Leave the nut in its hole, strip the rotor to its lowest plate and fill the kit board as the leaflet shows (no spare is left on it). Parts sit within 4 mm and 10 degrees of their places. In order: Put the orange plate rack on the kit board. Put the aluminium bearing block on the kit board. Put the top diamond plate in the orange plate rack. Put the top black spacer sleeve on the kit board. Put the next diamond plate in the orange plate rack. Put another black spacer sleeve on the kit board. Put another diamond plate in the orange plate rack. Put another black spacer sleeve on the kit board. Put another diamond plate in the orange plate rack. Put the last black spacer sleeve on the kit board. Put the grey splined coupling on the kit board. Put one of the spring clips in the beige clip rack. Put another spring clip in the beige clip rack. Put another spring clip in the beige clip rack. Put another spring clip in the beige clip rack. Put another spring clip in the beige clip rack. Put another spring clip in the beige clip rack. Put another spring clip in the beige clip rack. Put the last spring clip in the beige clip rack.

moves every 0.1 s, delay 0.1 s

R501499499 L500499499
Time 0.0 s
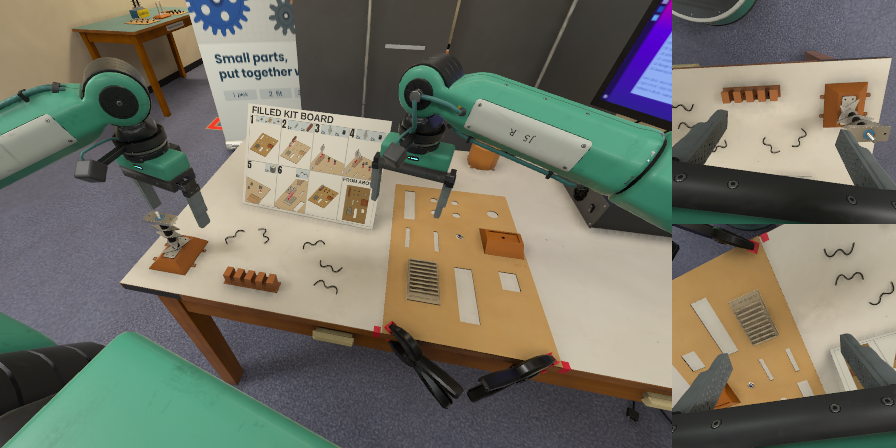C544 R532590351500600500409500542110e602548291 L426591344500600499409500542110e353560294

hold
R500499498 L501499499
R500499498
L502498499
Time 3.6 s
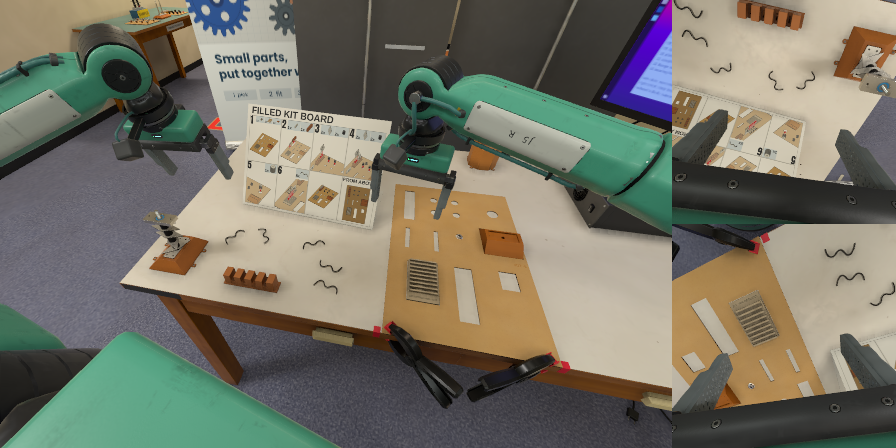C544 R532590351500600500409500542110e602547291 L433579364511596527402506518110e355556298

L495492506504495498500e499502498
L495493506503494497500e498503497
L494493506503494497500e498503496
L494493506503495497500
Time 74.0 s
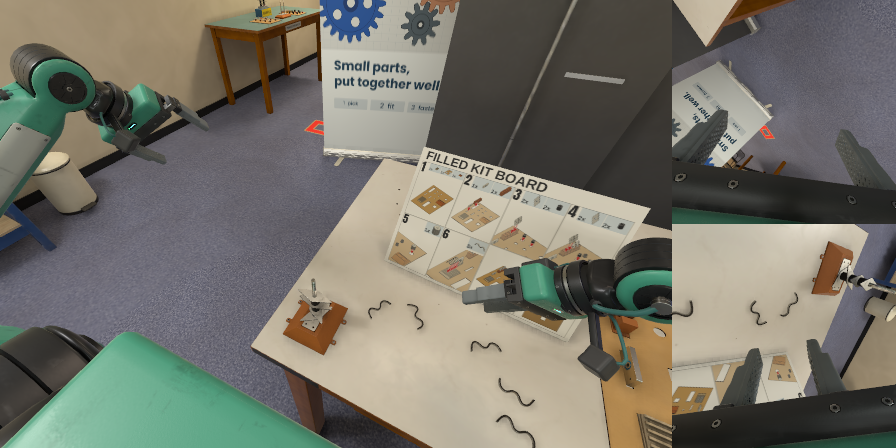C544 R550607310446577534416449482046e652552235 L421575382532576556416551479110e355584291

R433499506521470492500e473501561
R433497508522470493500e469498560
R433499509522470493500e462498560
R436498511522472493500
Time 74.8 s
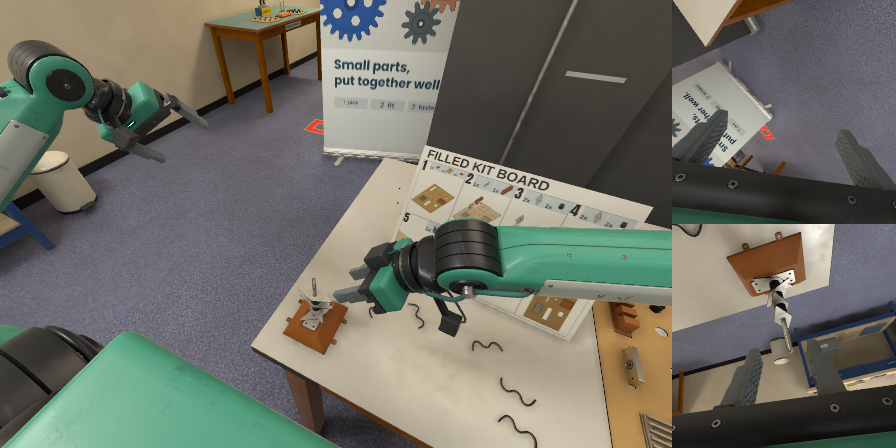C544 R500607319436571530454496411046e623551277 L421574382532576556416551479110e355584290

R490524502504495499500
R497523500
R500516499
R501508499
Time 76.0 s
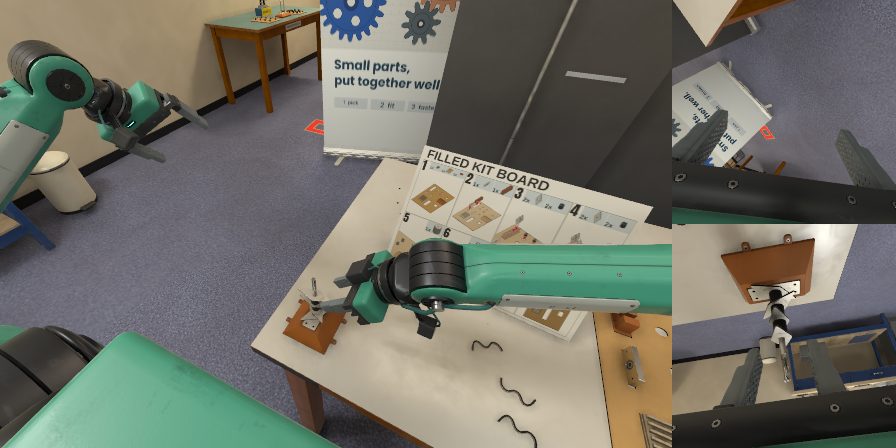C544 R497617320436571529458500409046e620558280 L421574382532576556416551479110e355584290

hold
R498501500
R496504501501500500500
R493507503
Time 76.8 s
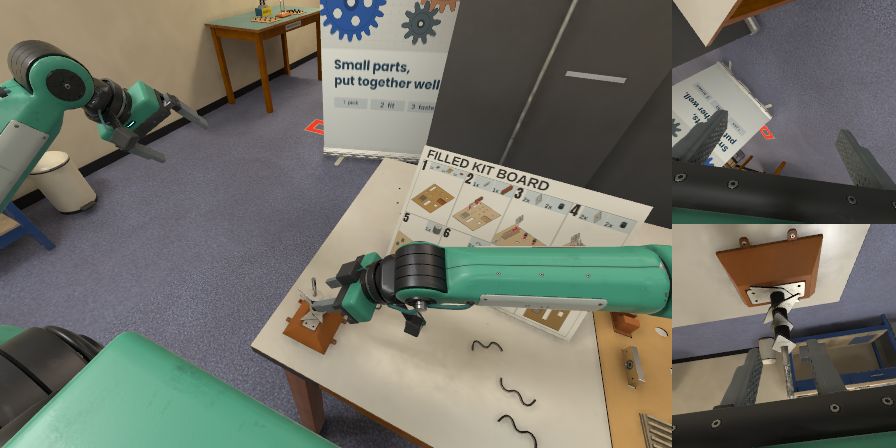C544 R492622323435571529459500409046e615563284 L421574382532576556416551479110e355584290

R491510503
R493507502
R496504501
R498501500
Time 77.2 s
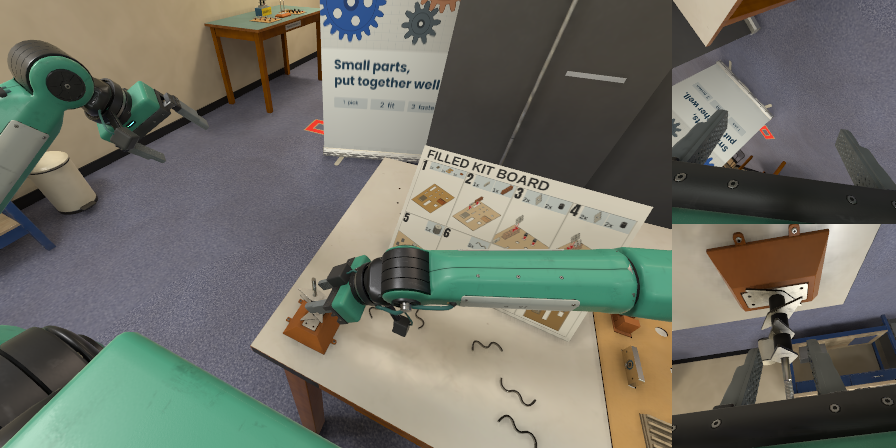C544 R489626324435571529459500409046e612566286 L421574382532576556416551479110e355584290

hold
hold
R501499498500500500460
R501499498500500500460
R500499499500500500464
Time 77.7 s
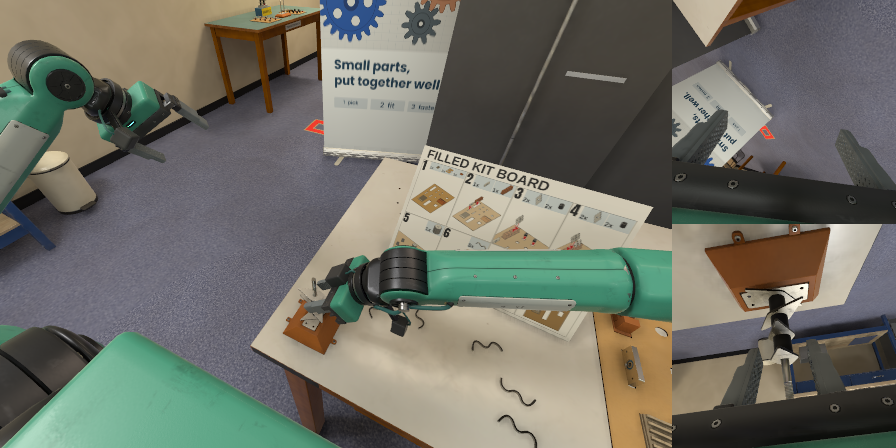C544 R489626324435571529459500409027e612566286 L421574382532576556416551479110e355584290

R500499499
hold
hold
R500495499
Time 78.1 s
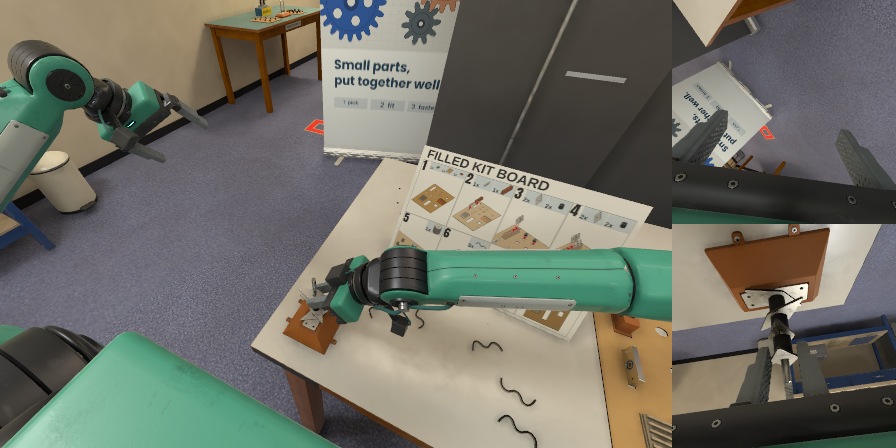C544 R489626324435571529459500409026e612566286 L421574382532576556416551479110e355584290

R500490499e500491501
R500482498e501483501
R500475498
R501467498
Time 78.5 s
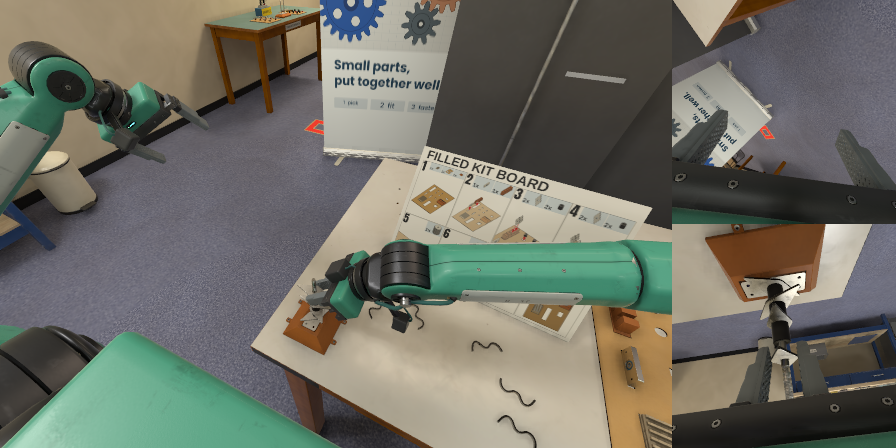C544 R488620324435571529459500409026e612561286 L421575382532576556416551479110e355584290

R501463498
R502461498500501500500
R504463498499503500500
R514469495495508501500
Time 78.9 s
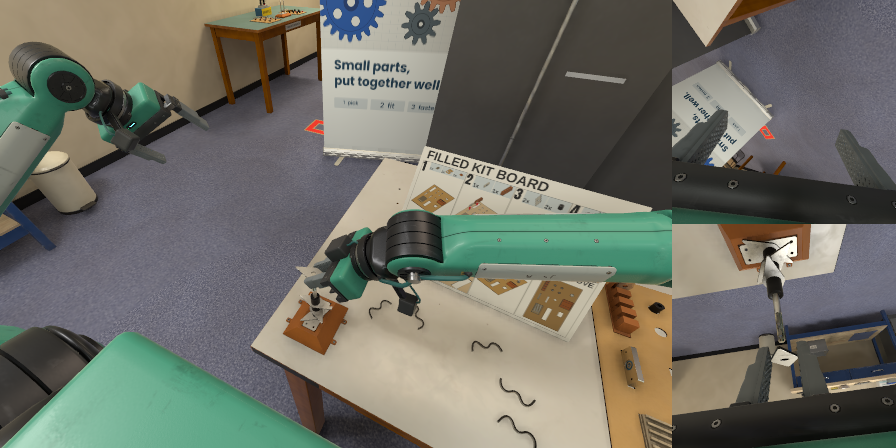C544 R489604324436571530457500410026e613550285 L421575382532576556416551479110e355584290

R526477492490515502500
R542487489484525505500
R555494487479534506500e537497468
R564498486477540508500e540501461
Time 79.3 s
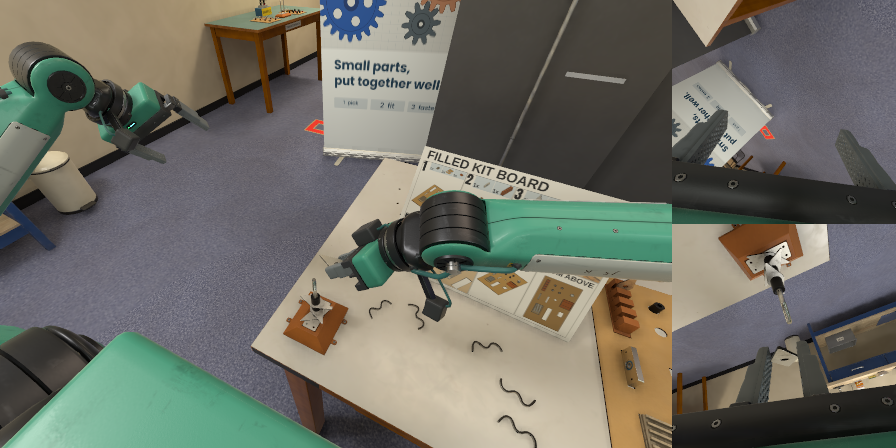C544 R506598320443574535430478432026e626546275 L421575382532576556416551479110e355584290

R567500487477544509500e541502456
R569501489478546510500
R570501491480547511500
R570501493482547513500
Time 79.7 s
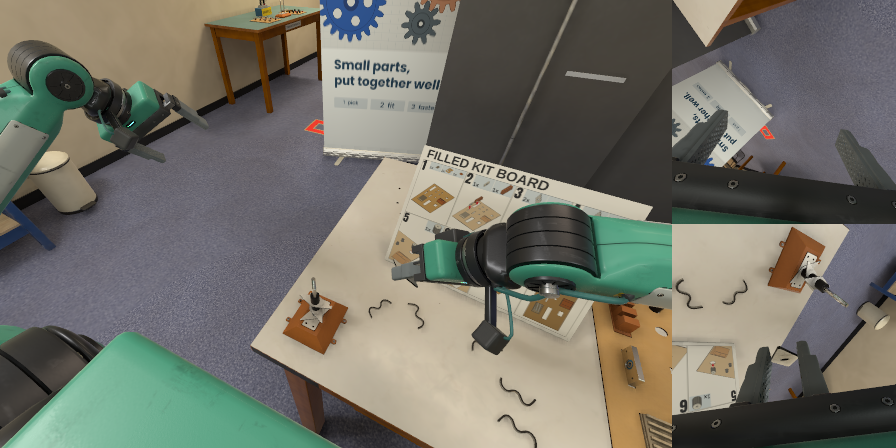C544 R534597316457579544411454497026e642548255 L421574382532576556416551479110e355584291

R570501495484548514500e528506447
R571501497486549515500
R570500499488548515500
R570500501490549516500
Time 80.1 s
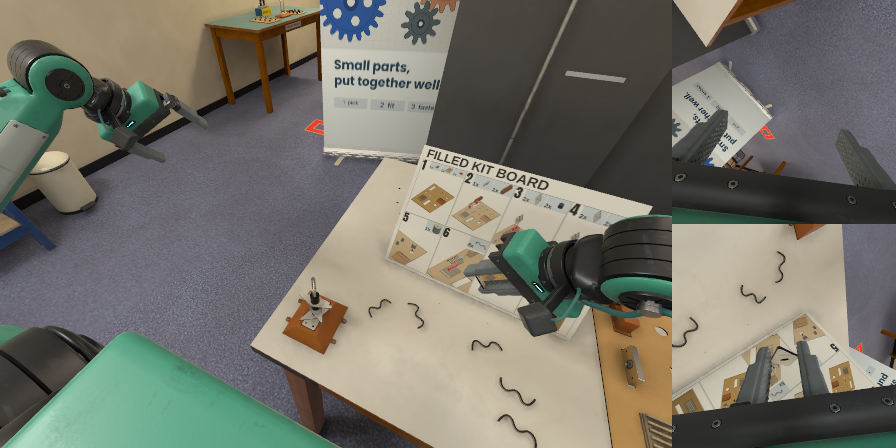C544 R563597315473581552445443561026e653551232 L420574382532576556416551479110e355584291

R570500503492549517500e513506454
R570500505495549518500e510506457
R570499506497549519500e506506463
R569499508499548520500e503507470
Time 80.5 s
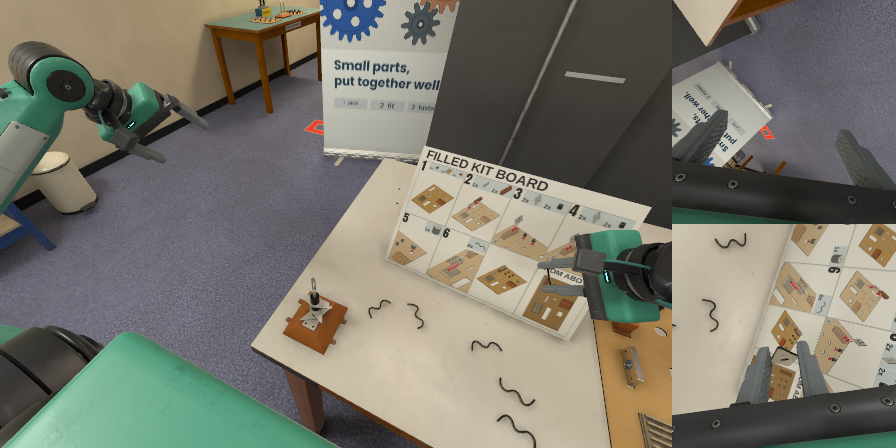C544 R592598317490581557515444582026e657554214 L420575382532576556416551479110e355584291

R570499511501548520500e502506476
R569499513503548520500
R569500514506548521500
R569505516508547521500
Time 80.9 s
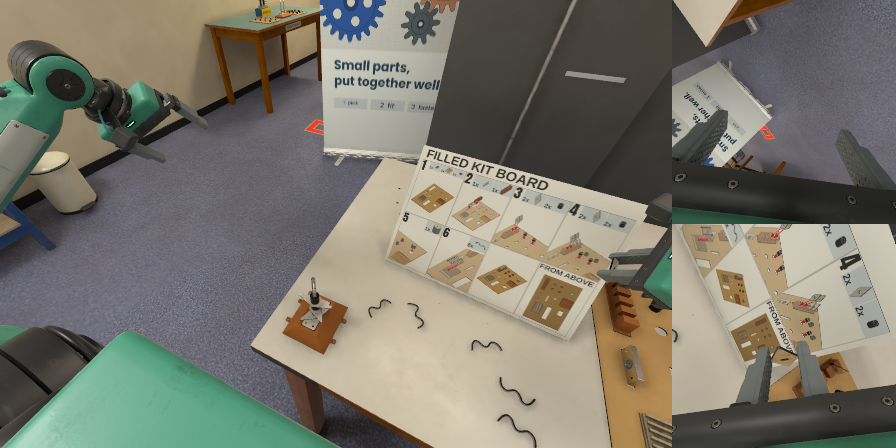C544 R622598322508579561578457546026e658557205 L420574382532576556416551479110e355584291

R568512518510546521500
R566523520512545521500e500511503
R563534520514542520500
R552542518513534517500
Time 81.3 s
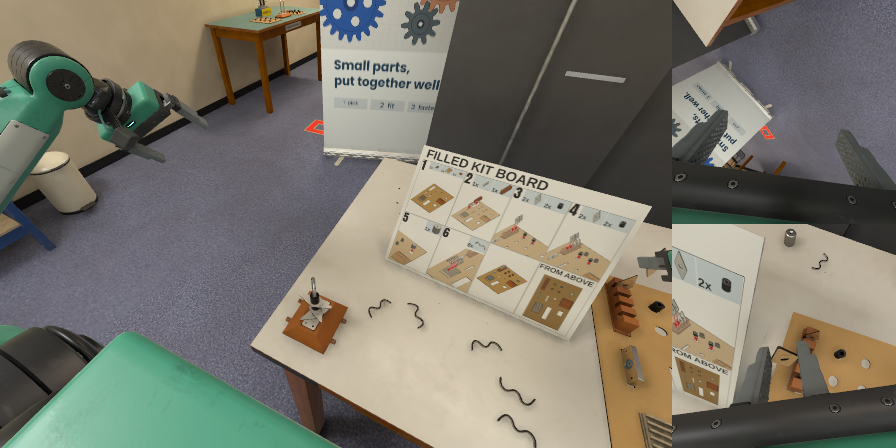C544 R650607330525574563597484481026e657562205 L420574382532576556416551479110e355584291

R538547515510526513500
R523544509507516508500
R511536505504508504500
R503524501502503501500
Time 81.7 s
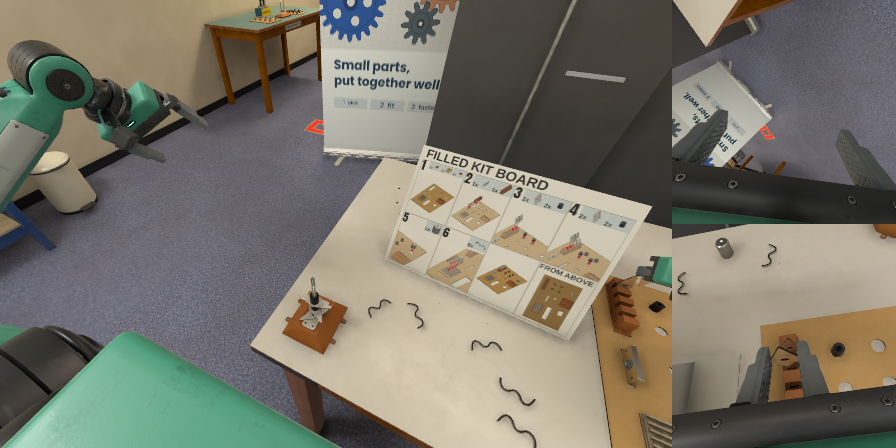C544 R662625335531571563589500455026e656570209 L420574382532576556416551479110e354584291

R499514500
R499507500
hold
hold
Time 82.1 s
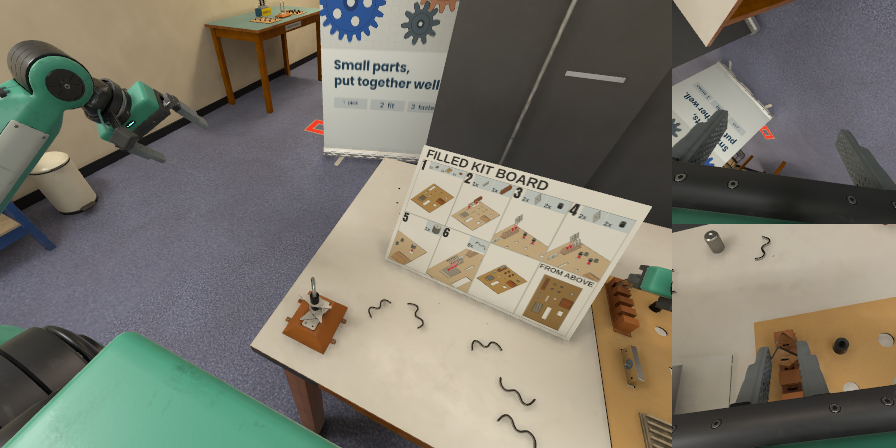C544 R662629335532571563589500455026e656572209 L420574382532576556416551479110e355584291

hold
hold
R499499499
R498499499
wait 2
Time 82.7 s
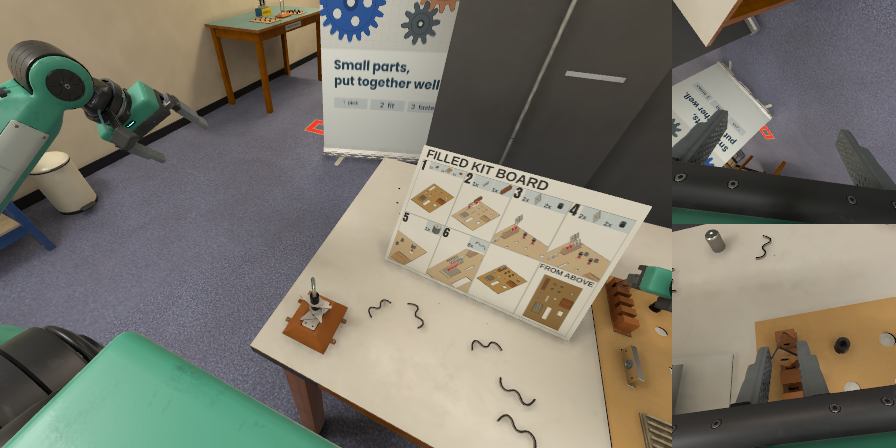C544 R662629335532571563589500455026e656572210 L420574382532576556416551479110e355584291

hold
R500501500
R501503501499499500500
R501506501
R501508501499500500500
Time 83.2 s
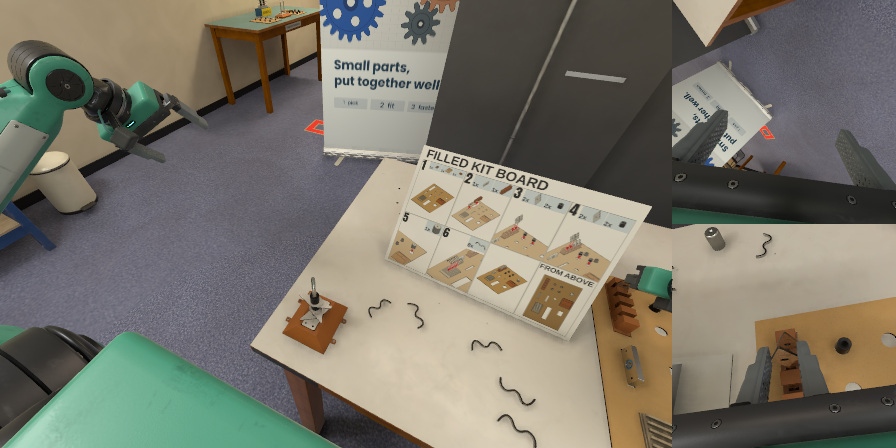C544 R662631336531571563590500456026e656573210 L420574382532576556416551479110e355584291

R500510500e499501506
R500510499
R500507499
R500506499
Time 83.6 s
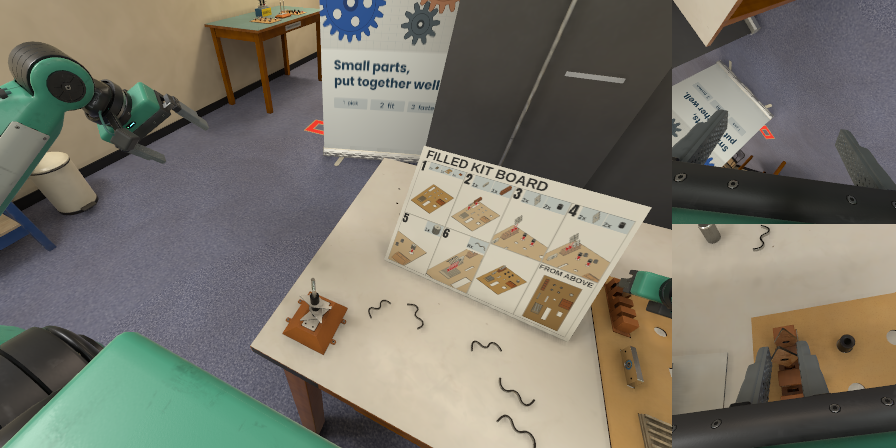C544 R662635336531572562589500455026e656574212 L420575382532576556416551479110e355584291

R500504499
R500504499
R500503499
R500504499
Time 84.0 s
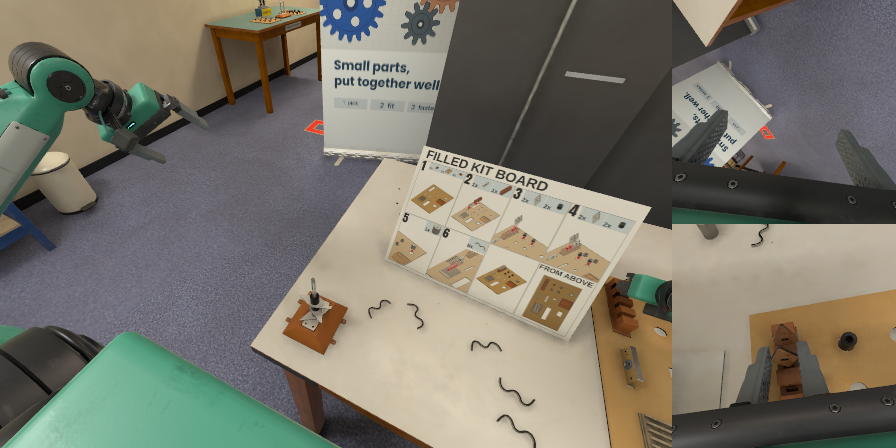C544 R662637336532571563589500455026e656575212 L420575382532576556416551479110e355584291

hold
R500504499499500500500
hold
hold
R500502499
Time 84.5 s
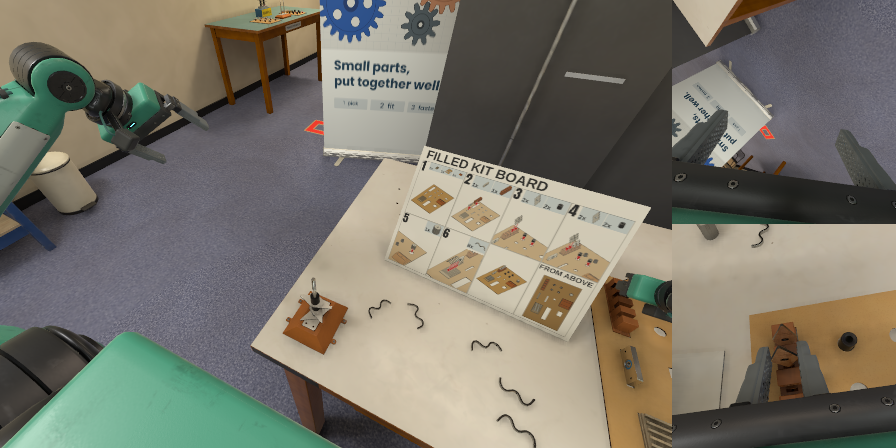C544 R662637336532571563589499455026e656575212 L421575382532576556416551479110e355584291

R500501499
R500499499500500500500
R499497499501500500500
R499496499
R500497498
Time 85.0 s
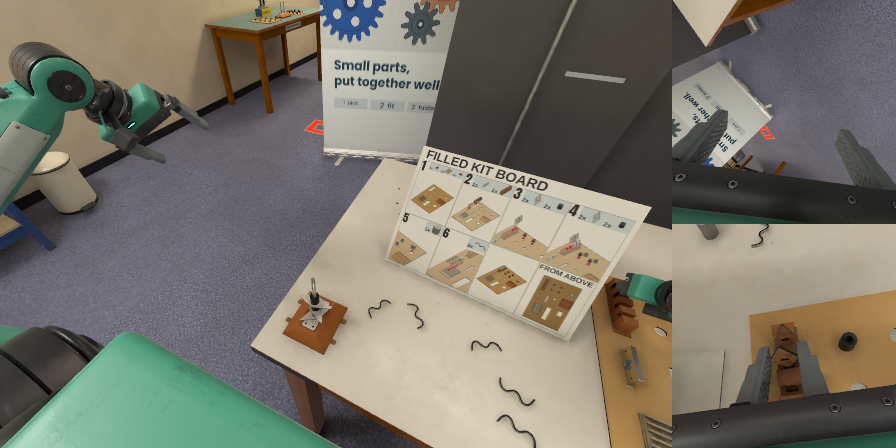C544 R662636336532571563589499455026e656575212 L420575382532576556416551479110e354584291

R500499498
R500501498500500499500
R500503499
R500504499
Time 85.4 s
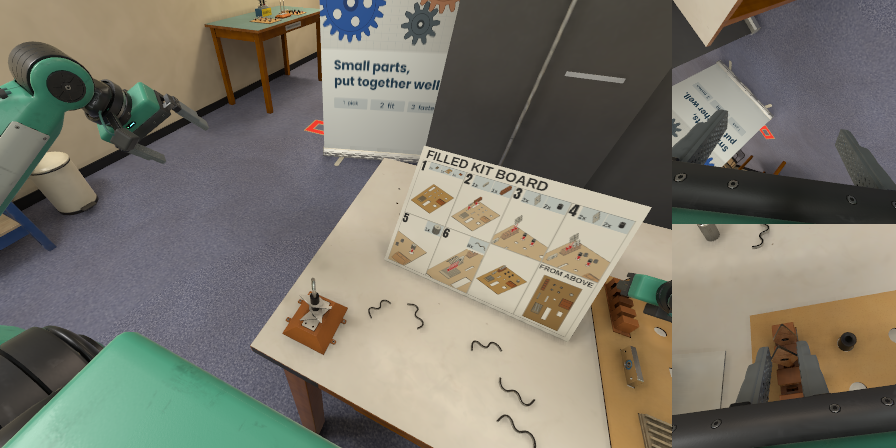C544 R662636336532571563589499455026e656575212 L420575382532576556416551479110e355584291

R500503499
R500502499
hold
hold
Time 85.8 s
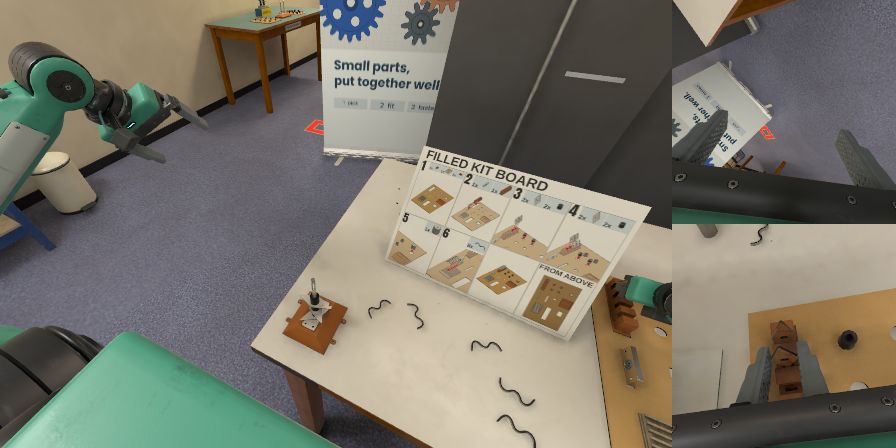C544 R662638336532571563589499455026e655576212 L420575382532576556416551479110e355584291

hold
R500500499
R500501499
R500503499
R500504499
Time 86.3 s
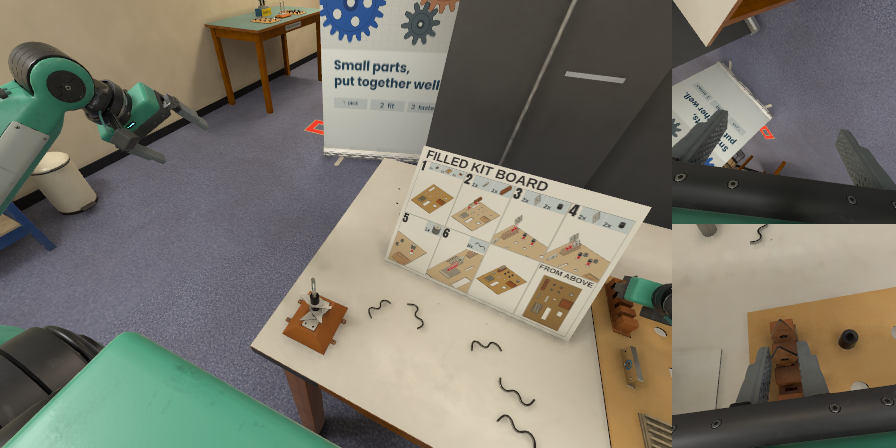C544 R662639336532571563589499455026e655576212 L420575382532576556416551479110e355584291

R499504499
R499502499500500500514
R500501499
hold
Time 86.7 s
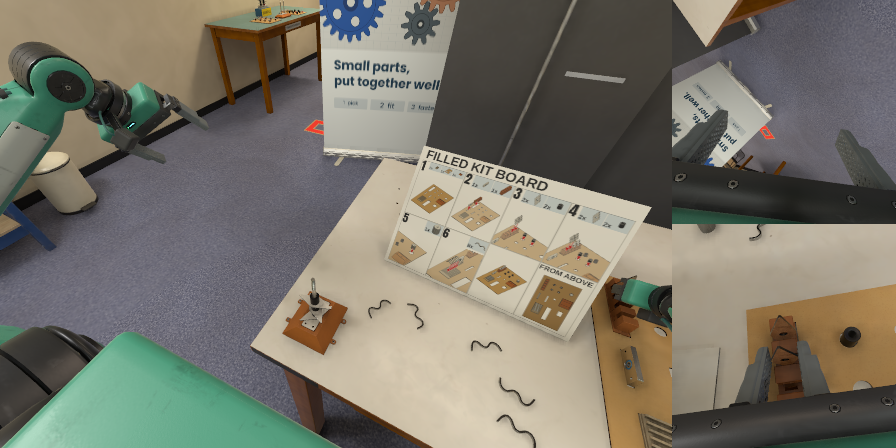C544 R662640336533571563589499455040e655577212 L420575382532576556416551479110e355584291

hold
R500498499
R500495499
R500490498
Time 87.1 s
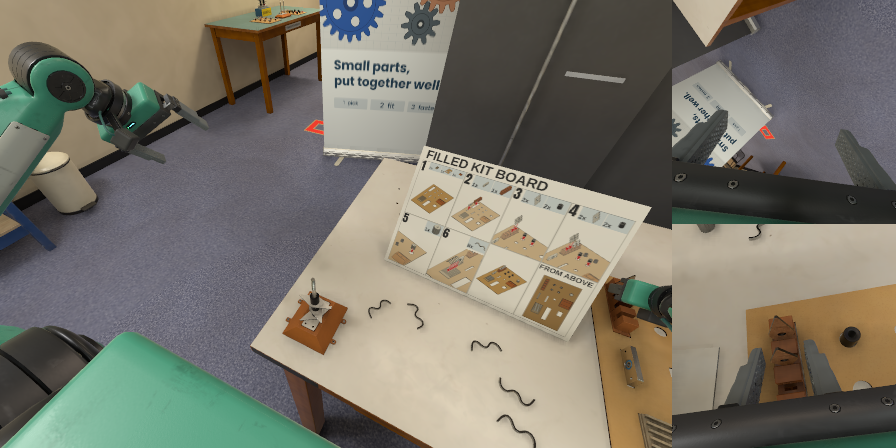C544 R662640336532571563589499455040e655576212 L420575382532576556416551479110e355584291

R499482497
R498474497
R498466496e503485495
R498462495e503483494
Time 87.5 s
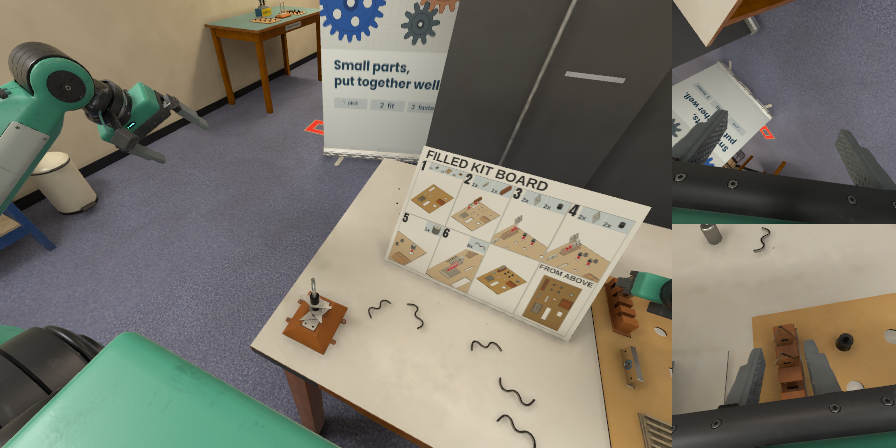C544 R661630335533571563589499455040e656572210 L420575382532576556416551479110e354584291

R494459492499498500500
R488459488498495499500
R478464480495490497500
R466470473492484495500
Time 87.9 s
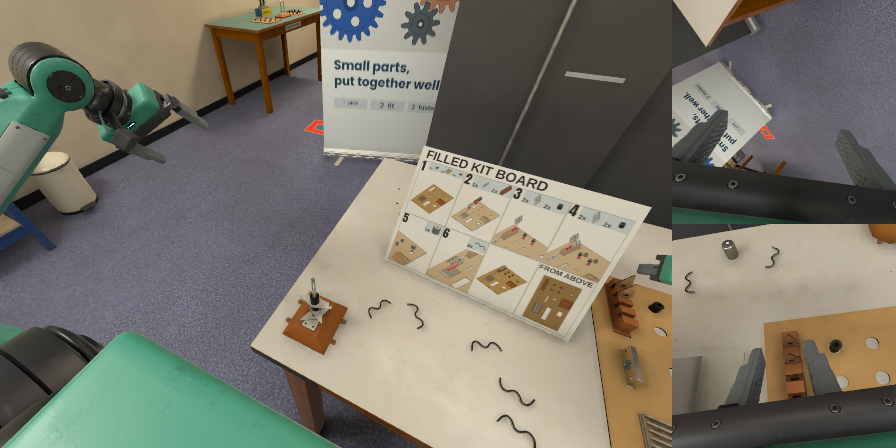C544 R656614330529572563592495462040e657566204 L420575382532576556416551479110e355584291

R453479467489478494500
R444487463487473493497
R438494463487471494500e500491488
R436499465488470495500e500493493
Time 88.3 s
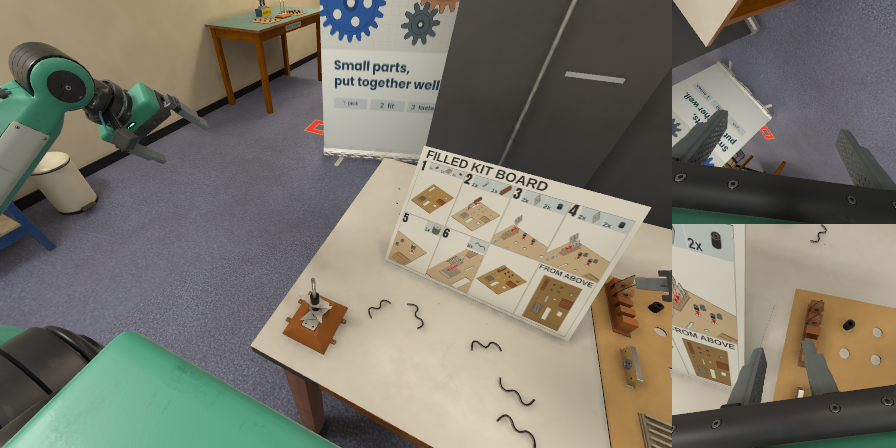C544 R634607316515580558598483499037e657561197 L420575382532576556416551479110e355584291

R436502469490470496500e500493500
R435502473491470497500e501496506
R436501477493471499500e500498514
R435501480493471500500
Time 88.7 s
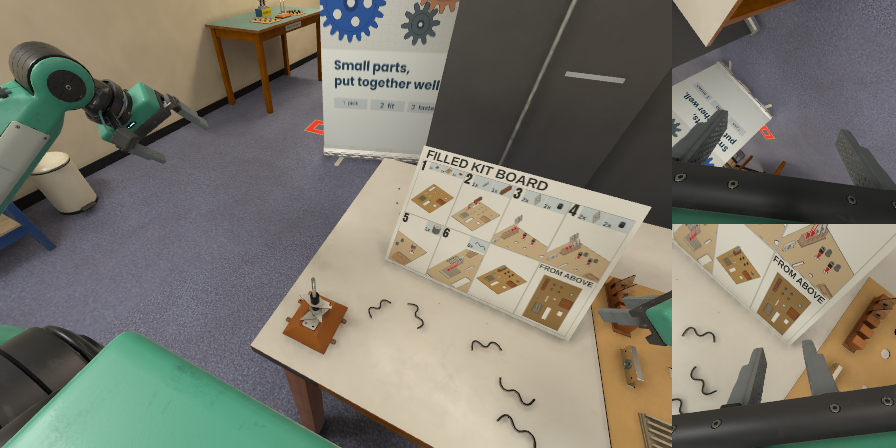C544 R607607305496587550589480541037e658559198 L421575382532576556416551479110e355584291

R435501484494472501500
R435501489496473502500
R435500493497474503500
R435500495497475504500e495501548
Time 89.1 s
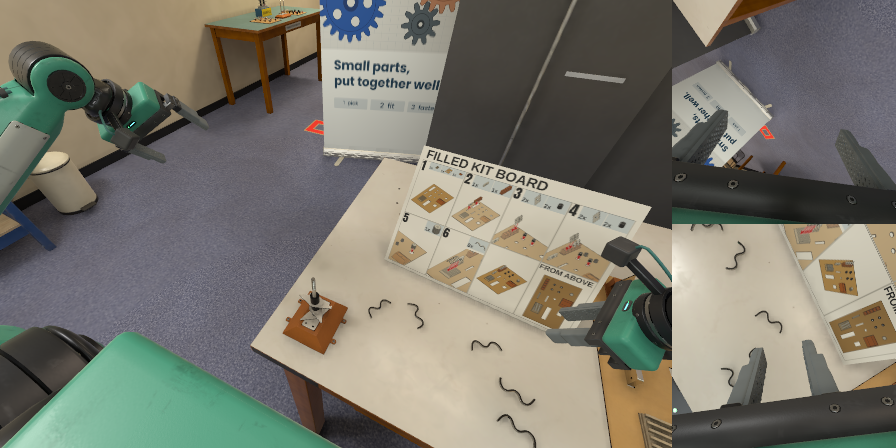C544 R580608300478589539566485573037e657560212 L421574382532576556416551479110e355584291

R435500499498477506500e491502552
R436499503498478507500e487506555
R436498507499479507500e482508559
R436498510500480508500e479509558
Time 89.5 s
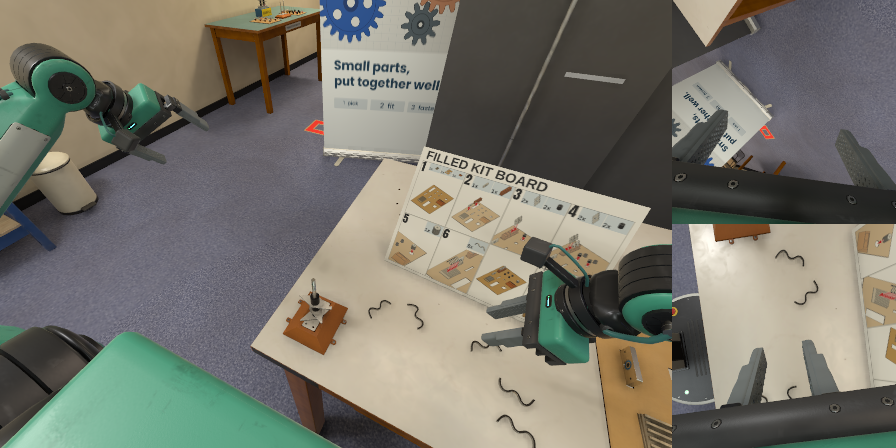C544 R553609301460588526540492591037e652563235 L421575382532576556416551479110e355585290

R437499514499481508500e475511558
R437497518499482509500e467514559
R437497522500484510500e464516555
R438498525500485511500
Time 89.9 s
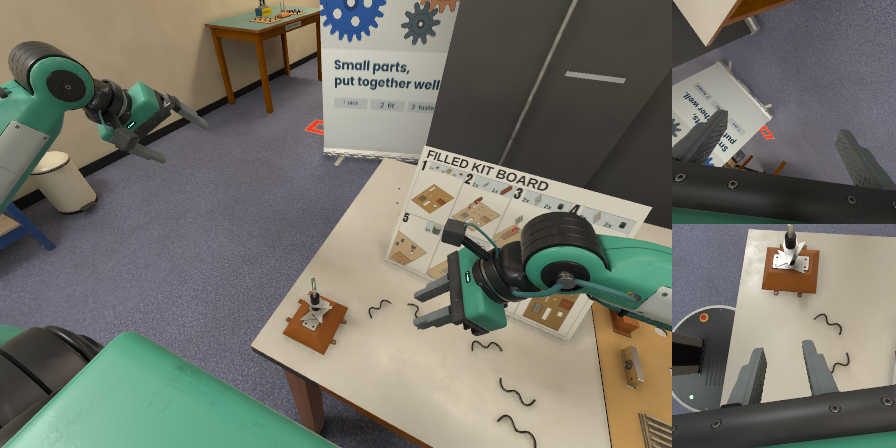C544 R526607309444582512515496599037e639567259 L421575382532576556416551479110e355584290

R440497528499486511500
R443498529499488510500
R453501526499491509500
R465506521499494507500
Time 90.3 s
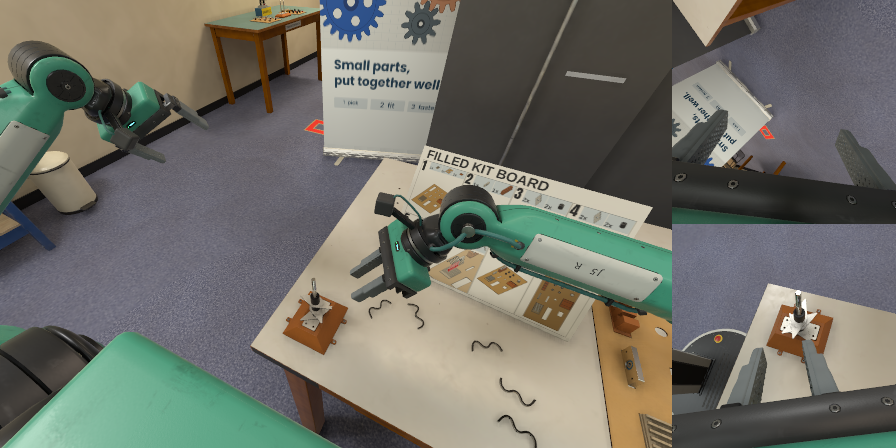C544 R503607320433574498497499600037e621575277 L421575382532576556416551479110e355584290

R480516514500497505500
R491524507
R498523502500500501500
R500516500
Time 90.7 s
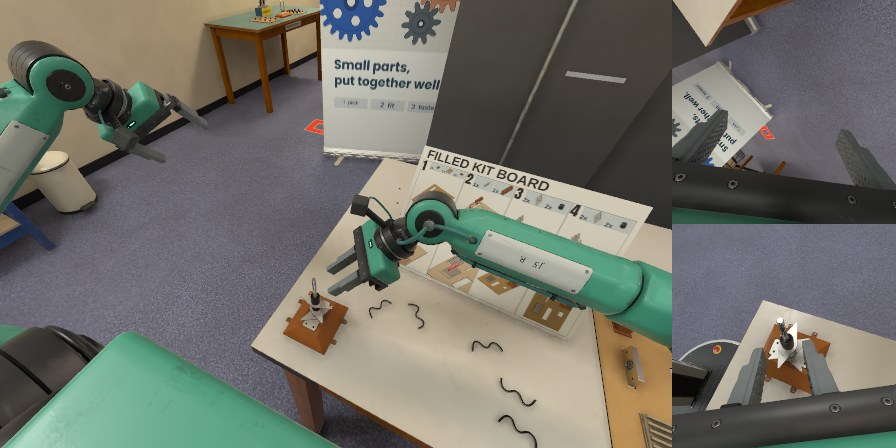C544 R497615324429571496494500600037e615583280 L421574381532576556416551479110e355584290

R500508499
hold
hold
hold
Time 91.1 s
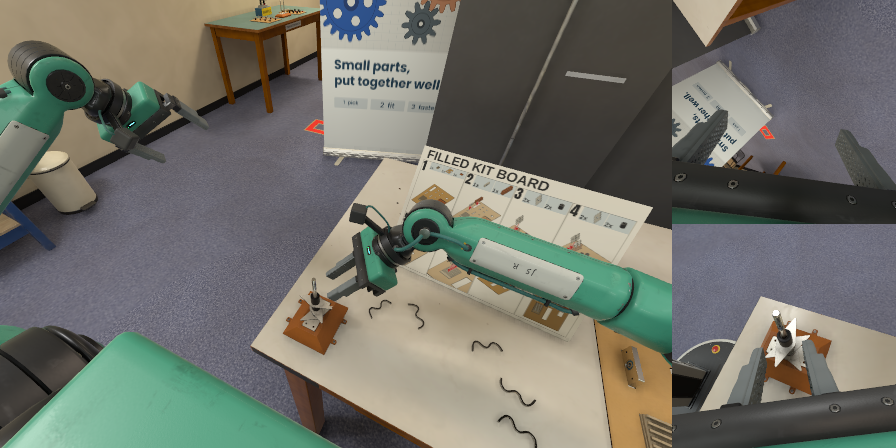C544 R496618325429571496494500600037e615584279 L421574382532576556416551479110e355584290

hold
hold
R501499499
R502499499
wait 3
R498501498
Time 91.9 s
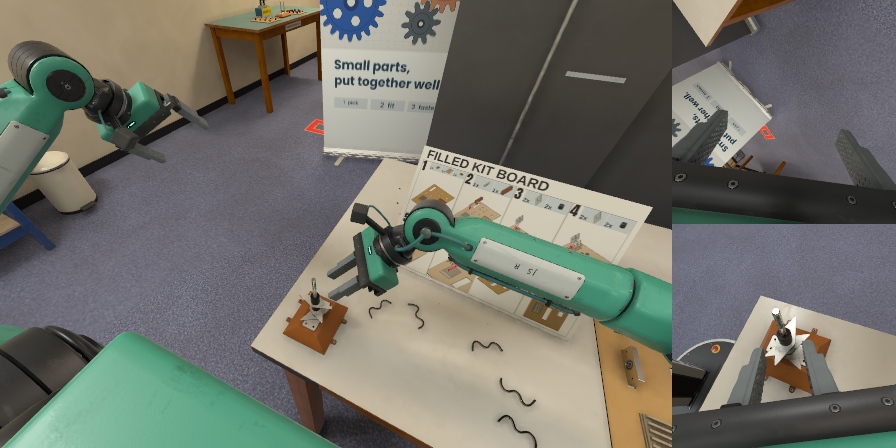C544 R497618325429571496494500600037e615584279 L421574382532576556416551479110e355584290

R496504498
R493508498
R490511498
R489512498
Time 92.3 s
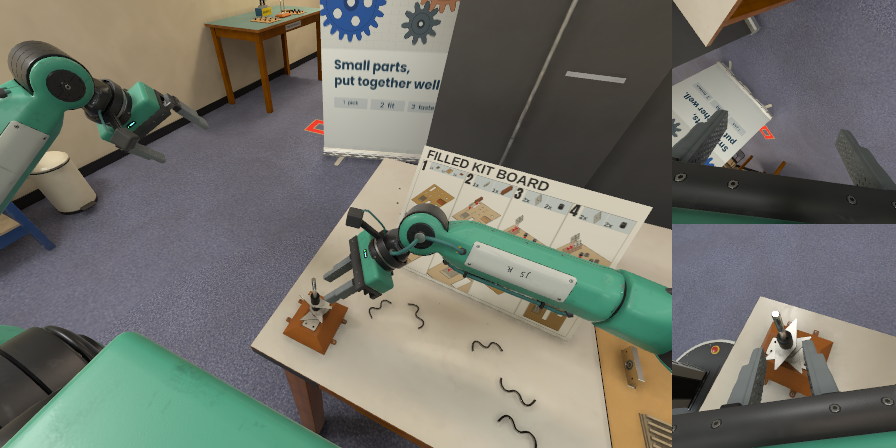C544 R494621324429571496494500600037e613586280 L421574382532576556416551479110e355584290

R489512498
R489511498
R489510498
R492507498
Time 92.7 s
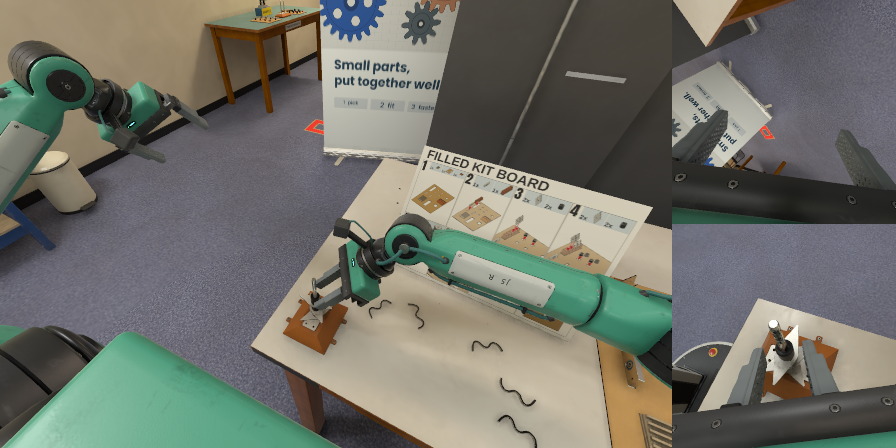C544 R489626324429571496494500600037e609589282 L421574382532576556416551479110e355584290

R495504498
R499501499
Re500497501
R501499499500500500463
